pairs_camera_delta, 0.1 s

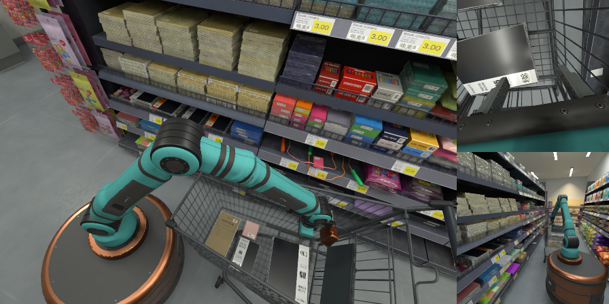R 314 353 926, -4 64 76, 29 -72 63, 84. Base. Camera 1497, 4 -64 -76

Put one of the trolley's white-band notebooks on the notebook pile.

position x=-1 y=+11 z=+21 grip=-35 | base forward=+0 left=+0 turn_left=+0.0
